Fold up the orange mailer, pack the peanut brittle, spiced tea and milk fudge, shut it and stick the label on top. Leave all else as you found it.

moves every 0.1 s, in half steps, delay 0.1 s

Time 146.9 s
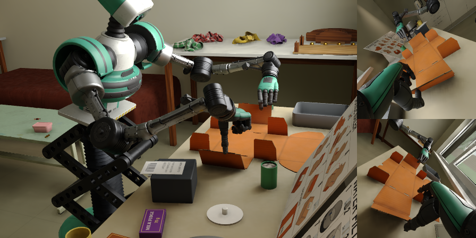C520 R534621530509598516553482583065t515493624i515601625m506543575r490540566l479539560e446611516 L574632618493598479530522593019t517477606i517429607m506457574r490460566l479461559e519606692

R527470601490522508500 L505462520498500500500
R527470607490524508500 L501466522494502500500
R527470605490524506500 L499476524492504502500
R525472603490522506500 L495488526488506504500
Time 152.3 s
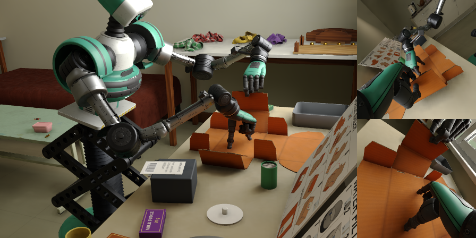C520 R545643571501600500578499563061t514493625i515594627m506545563r490543556l478542551e451621530 L558615603494599487538514591000t517459605i519444609m506456564r490460558l478459552e523602686

L478502449514502494500
L485506460510502496500i505522483r499499499l500499499
L498506492502502500500e502496500
L511506526490500504500
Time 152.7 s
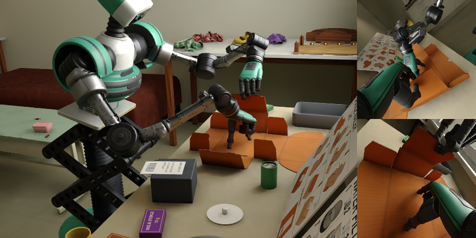C520 R545643571501600500578499563061t514493625i515594627m506545563r490543556l478542551e451621530 L554615595499600496539504592000t517459605i518443610m506455563r490459557l478458551e525600680

L524508553480500509500t504481488i505522481r500498499
L530512567476502511500
L532520571474502513500
L530528567476502513500
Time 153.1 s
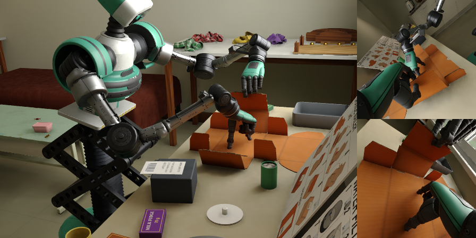C520 R545643571501600500578499563061t514493625i515594627m506545563r490543556l478542551e451621530 L559616605494598483538518591000t517459605i519444609m506455563r490457556l478458551e521603690

L526530555480502509500
L519524539484502507500
L511514522
hold
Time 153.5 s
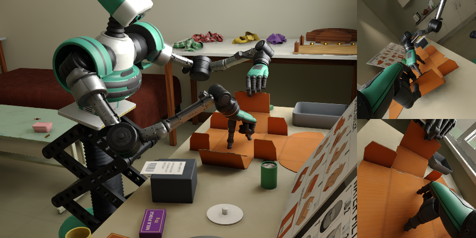C520 R545643571501600500578499563061t514493625i515594627m506545563r490543556l478542551e451621530 L563620615489595472537530588000t517459606i519445608m506455563r490457556l478458551e518606695

hold
hold
Lt502490495i502511493
Lt501500500i500501500
Lt500501500i500499500
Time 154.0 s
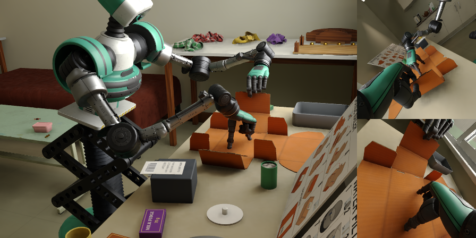C520 R545643571501600500578499563061t514493625i515594627m506545563r490543556l478542551e451621530 L563620616488595471537532587000t517459606i519445608m506455563r490457556l478458551e518606695

Lt500502500i500498500
Lt500502500i500497500
L502502500t500503500i500497500
Lt500509501i499492500m500501504r500502504l500501503
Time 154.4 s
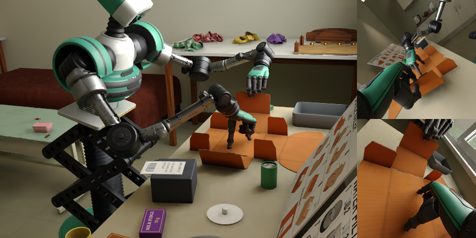C520 R545643571501600500578499563061t514493625i515594627m506545563r490543556l478542551e451621530 L563620616488595471538532587000t517461606i519443608m506455563r490457556l478458551e517606695

Lt499513501i498488499m500501506r500501504
Lt500511500r500502507l501502506
Lt500507501m500500506r500500504l500501503
Lt500503499m500500506r500500504l500500503
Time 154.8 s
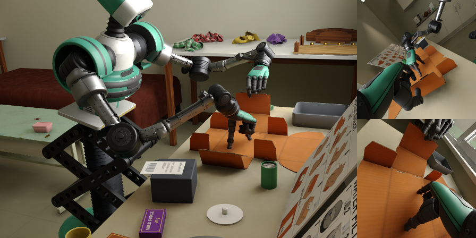C520 R545643571501600500578499563061t514493625i515594627m506545563r490543556l478542551e451621530 L563621616488595471538532587015t517474607i517431607m506456568r490459561l478460555e517606695

Lr500500502l500500502
Lt500501499m500500503r500500502
hold
L502492502r500500501l500500501
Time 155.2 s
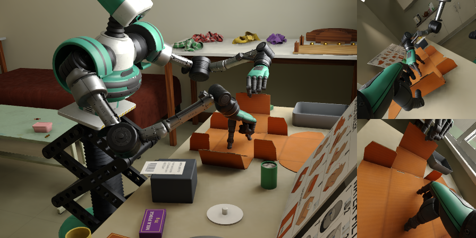C520 R545643571501600500578499563061t514493625i515594627m506545563r490543556l478542551e451621530 L563620616488595471537532587018t517476606i517430607m506456574r490459564l478460558e517606695

L504476508r500501501
L502464510502500498500
L492464508504500496500r500501501l501501501
L472476501504498488500
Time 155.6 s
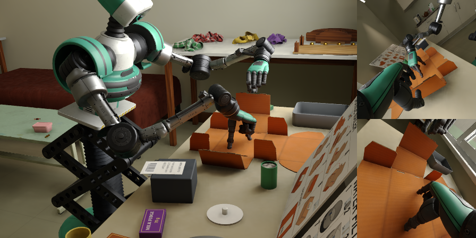C520 R545643571501600500578499563061t514493625i515594627m506545563r490543556l478542551e451621530 L563615617489595471538531587018t517476606i517430607m506456574r490460565l478460559e518605696

L448492492505496480500
L425504484507496474500e470502555
L411508481509496470500
L405512479511496468500
